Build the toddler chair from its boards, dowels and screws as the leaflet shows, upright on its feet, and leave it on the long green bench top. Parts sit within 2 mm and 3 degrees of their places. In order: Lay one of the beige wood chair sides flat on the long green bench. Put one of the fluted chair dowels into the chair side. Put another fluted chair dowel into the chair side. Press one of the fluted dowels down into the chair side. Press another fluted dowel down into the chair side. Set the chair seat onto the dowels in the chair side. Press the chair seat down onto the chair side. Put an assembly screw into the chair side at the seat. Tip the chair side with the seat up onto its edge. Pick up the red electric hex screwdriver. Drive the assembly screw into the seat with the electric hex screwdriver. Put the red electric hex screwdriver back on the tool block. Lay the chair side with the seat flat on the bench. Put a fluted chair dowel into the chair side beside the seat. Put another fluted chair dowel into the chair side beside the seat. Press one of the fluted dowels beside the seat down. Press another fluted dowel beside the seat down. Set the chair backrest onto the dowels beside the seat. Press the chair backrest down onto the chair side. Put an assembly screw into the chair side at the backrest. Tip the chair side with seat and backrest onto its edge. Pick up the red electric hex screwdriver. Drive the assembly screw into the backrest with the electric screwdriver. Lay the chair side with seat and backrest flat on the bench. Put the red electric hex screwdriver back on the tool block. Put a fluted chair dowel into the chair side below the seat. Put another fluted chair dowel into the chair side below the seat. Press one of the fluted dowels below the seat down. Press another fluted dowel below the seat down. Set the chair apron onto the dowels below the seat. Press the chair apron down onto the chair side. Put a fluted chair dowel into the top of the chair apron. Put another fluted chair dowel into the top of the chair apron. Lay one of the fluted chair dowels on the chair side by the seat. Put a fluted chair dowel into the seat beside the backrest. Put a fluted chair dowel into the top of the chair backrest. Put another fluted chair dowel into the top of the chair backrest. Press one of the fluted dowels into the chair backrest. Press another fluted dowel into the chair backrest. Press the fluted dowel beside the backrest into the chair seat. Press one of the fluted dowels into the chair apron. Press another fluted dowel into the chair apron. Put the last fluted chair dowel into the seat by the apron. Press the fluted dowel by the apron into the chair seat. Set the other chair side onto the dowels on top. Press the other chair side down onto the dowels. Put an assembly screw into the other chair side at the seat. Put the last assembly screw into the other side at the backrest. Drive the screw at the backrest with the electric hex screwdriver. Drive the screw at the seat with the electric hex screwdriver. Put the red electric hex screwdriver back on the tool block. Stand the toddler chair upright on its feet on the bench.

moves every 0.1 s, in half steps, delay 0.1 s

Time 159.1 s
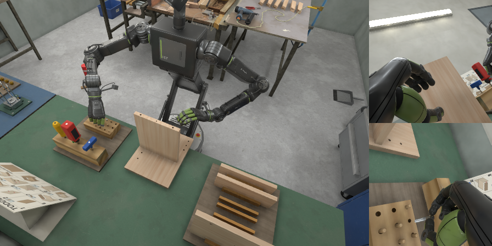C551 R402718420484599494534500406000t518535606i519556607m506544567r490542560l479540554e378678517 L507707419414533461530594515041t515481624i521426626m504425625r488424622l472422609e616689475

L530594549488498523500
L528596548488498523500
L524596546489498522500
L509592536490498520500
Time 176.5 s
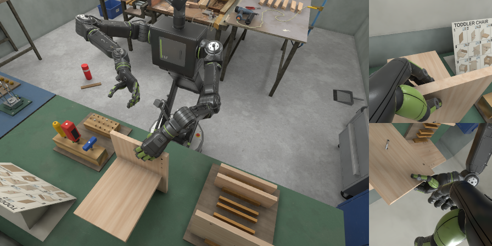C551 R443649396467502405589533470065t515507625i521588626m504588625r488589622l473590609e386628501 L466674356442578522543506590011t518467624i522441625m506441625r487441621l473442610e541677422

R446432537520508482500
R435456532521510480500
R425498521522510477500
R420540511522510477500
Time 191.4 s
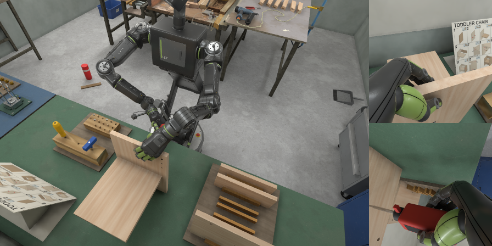C551 R480714402525458413545585472037t515518625i520570626m504570625r488570622l472569609e402680484 L466674356442578522544507590011t519467624i523441625m506441625r487441621l473442610e541678422

R496494494t501537487i500482495m500487495r500495499
R497494492t501538487i500481495
R497494492t501539486i500479494m501485495l501499500
R497494492t501538486
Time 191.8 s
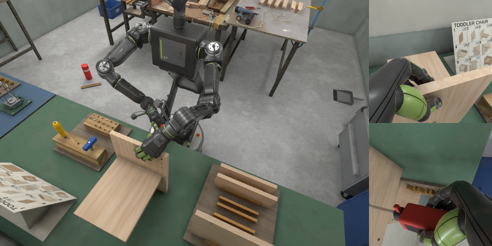C551 R480714401525458413545585472036t515520625i521570626m504570625r488570622l473569609e402679484 L466674356442578522544507590011t519466624i523441625m506441625r487441621l473442610e541678422

R495494491
hold
R495496491500502500500
hold
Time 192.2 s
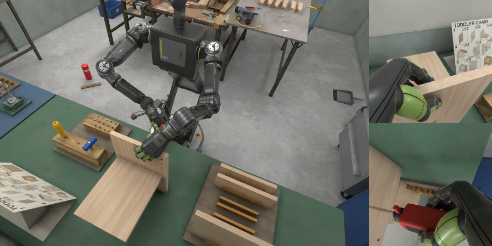C551 R479714401525458413545585472036t514519624i521570626m504570625r488571622l473570609e402679484 L466674356442578522544507590011t519466624i523441625m506441625r487441621l473442610e540677422

R495494491
Rt504539486i499481494l500498500
R493494491
hold
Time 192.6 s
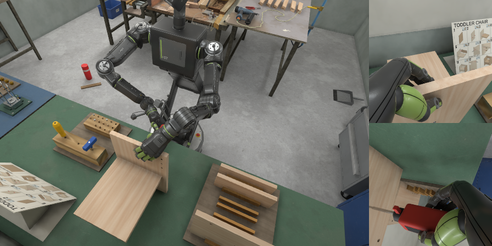C551 R479714400525459413545585473036t513519624i521569625m504570625r488571622l472570609e402679484 L466674356442578522544507590011t519466624i523441625m506441625r487441621l473442610e540677422

hold
R493494491
Rt505540486m500486495l501497500
hold
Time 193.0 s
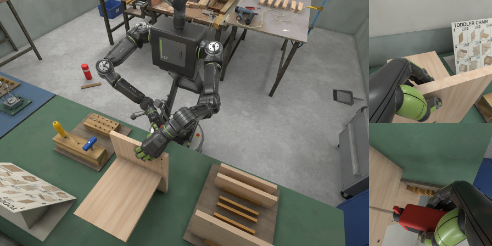C551 R479714400526459413545585473036t513519624i520569625m504570625r488571622l472570609e402679484 L466674356442578522544507590011t519466624i523441625m506441625r487441621l473442610e540677422

R493494491
hold
R493494491t507540486
R494494489
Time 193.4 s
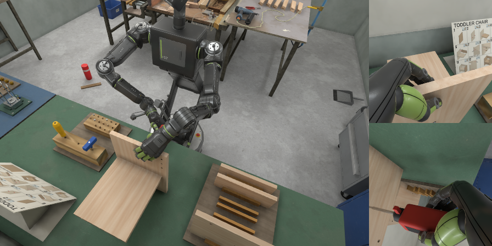C551 R479714400526459413544585473036t513519624i520569625m504570625r488571622l472570609e402679484 L466674356442578522544507590011t519466624i523441625m506441625r487441621l473442610e540677422

hold
R494492489
R492492488
hold
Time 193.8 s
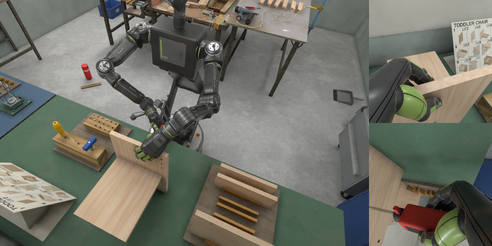C551 R479714399526459413544585473036t513519625i520569625m504570625r488571622l472570609e402679484 L466674356442579522544507590011t519466624i523440625m506441625r487441621l473442610e540677422

hold
hold
R492494488t508540486i500482495l500497499
R492494488
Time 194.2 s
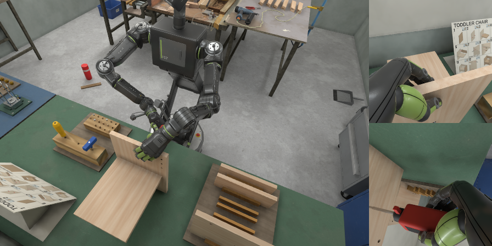C551 R479714399526459413544585473036t513519625i520569625m504570625r488571622l472570609e402679484 L466674356442579522544507590011t519466624i523440625m506440625r487441621l473442610e540677422

R492492488
R490492487
hold
Rt509540486r500495499
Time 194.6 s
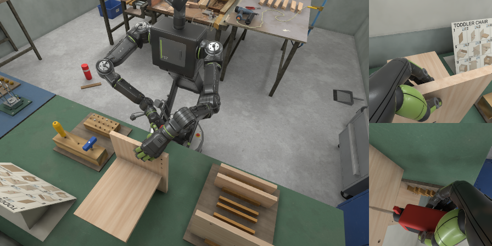C551 R479714399526459413544586473036t513518625i521569625m504570625r488570622l472570609e402679484 L466674356442579522544507590011t519466624i523440625m506440625r487441621l473442610e540677422

R491492486
hold
R491492486
Rt510541485
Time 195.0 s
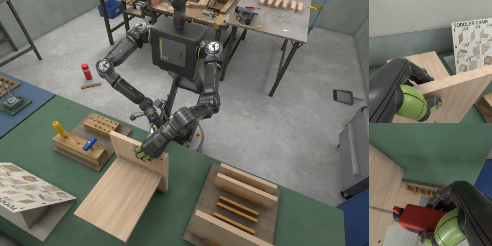C551 R479714399526459413544586473036t513518625i521569625m504570625r487570622l472570609e402679484 L466674356442579522544507590011t519466624i523440625m506440625r487441621l473442610e540677422

R491492486
hold
R491492486
R491492486
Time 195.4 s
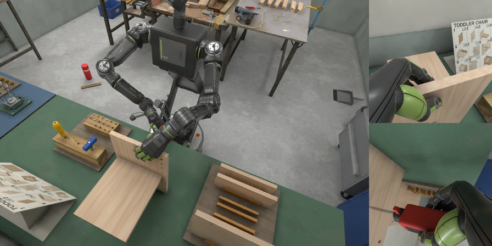C551 R479714398526459413544586473036t513518625i521569625m504570625r487570622l472570609e402678484 L466674356442579522544507590011t519466624i523440625m506440625r487441621l473442610e540677422

R491492486
R491492486
R491492486t511541485
R491492486e501496498
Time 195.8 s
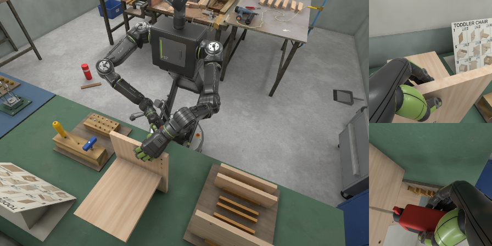C551 R478714398526459413544586473036t513518625i521569625m504570624r487570622l472570609e402678484 L466674356442579522544507590011t519466624i523440625m506440625r487441621l473442610e540677422

R491492486
R491492486
R489492485t512541485l500497500
hold
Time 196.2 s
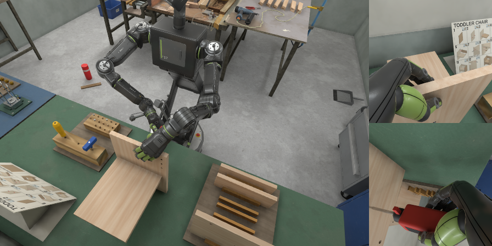C551 R478714398526459413544586473036t513518625i521568625m504569624r487570622l472570609e402678483 L466674356442579522544507590011t519466624i523440625m506440625r487441621l473442610e540677422

hold
hold
R491492486
Rt513542485i499483496
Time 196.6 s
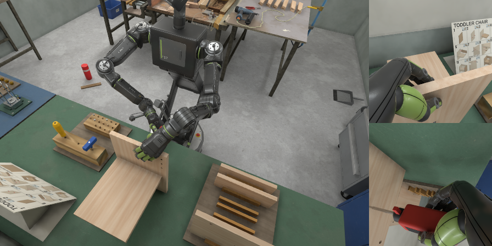C551 R478714397527459413544586473036t513518625i521568625m504569624r487570622l472570609e402677483 L466674356442579522544507590011t519466624i523440625m506440625r487441621l473442610e540677422

R491492486
hold
hold
R490492487
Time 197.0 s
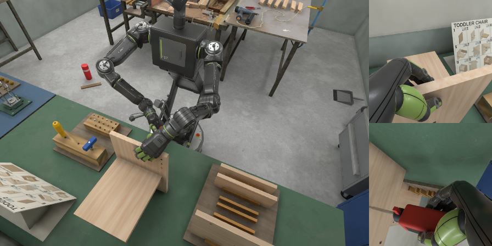C551 R478714397526459413543586473036t513518625i520568625m504569624r487570622l472570609e402677483 L466674356442579522544507590011t519466624i523440625m506440625r487441621l473442610e540677422

Rt514542484m500487496
R490494487
hold
R492492488
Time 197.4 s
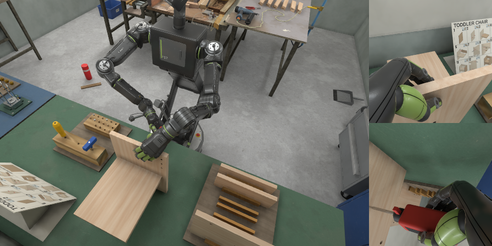C551 R478714397527459413543586473036t513518625i520568625m503569624r487570622l472570609e402677483 L466674356442579522544507590011t519466624i523440625m506440625r487441621l473442610e540677422

hold
hold
hold
hold
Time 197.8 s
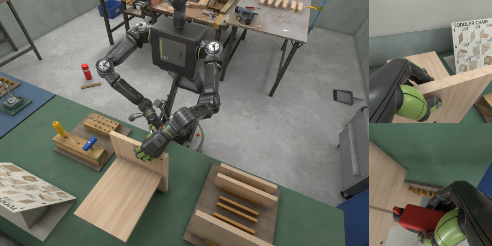C551 R477714396526459413543586473036t513518625i520568626m503569624r487570622l472570609e402677483 L466674356442579522544507590011t519466624i523440625m506440625r487441621l473442610e540677422

R494494489
Rt515542484m501488496
hold
hold
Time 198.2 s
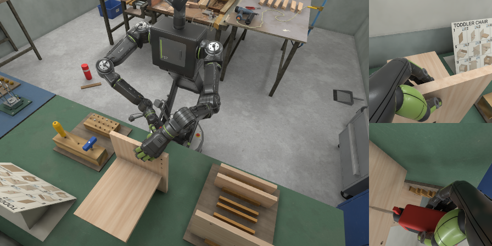C551 R477714396526459413543586473036t514518625i520568626m504569624r487570622l472570609e402677483 L466674356442579522544507590011t519466624i523440625m506440625r487441621l473442610e540677422

R494492489
hold
hold
R491494490
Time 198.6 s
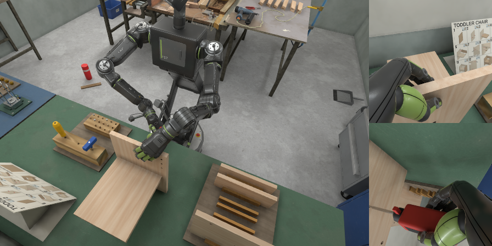C551 R477714396526459413543586473036t514518625i520568626m504569624r487570622l472569609e402677483 L466674356442579522544507590011t519466624i523440625m506440625r487441621l473442610e540677422

hold
hold
R494494489
hold
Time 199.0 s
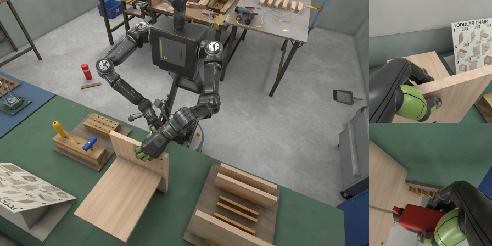C551 R477714396526459413543586473036t514518625i520568626m504569624r487570622l472569609e402677483 L466674356442579522544507590011t519466624i523440625m506440625r487441621l473442610e540677422

R494492489t516542484i500484495m500488497r499496499l499497500
hold
hold
hold
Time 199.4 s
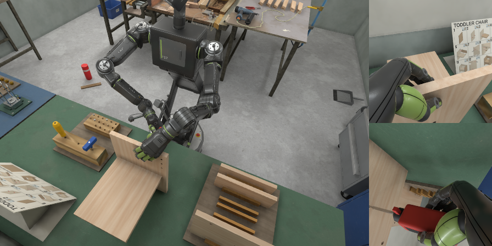C551 R477714395526459413543586473036t514517625i521568625m504569624r487570622l472569609e402677483 L466674356442579522544507590011t519466624i523440625m506440625r487441621l473442610e540677422

hold
hold
hold
hold
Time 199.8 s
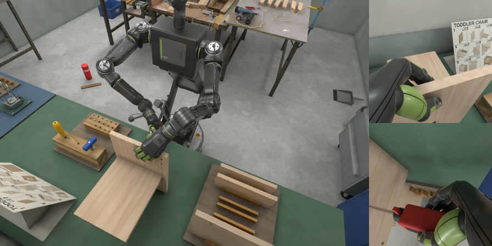C551 R477714395526459413542586473036t514517625i521568625m504569624r487570622l472569609e402677483 L466674356442579522544507590011t519466624i523440625m506440625r487441621l473442610e540677422

hold
hold
hold
hold
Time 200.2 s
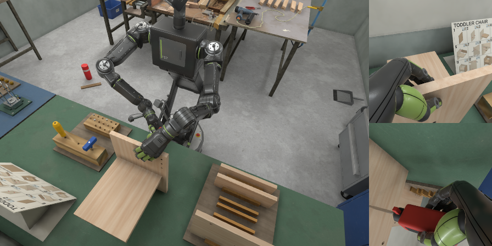C551 R477713395526459413542586473036t514517625i521568625m504569624r487570622l472569609e402677483 L466674356442579522544507590011t519466624i523440625m506440625r487441621l473442610e540677422

hold
hold
hold
hold
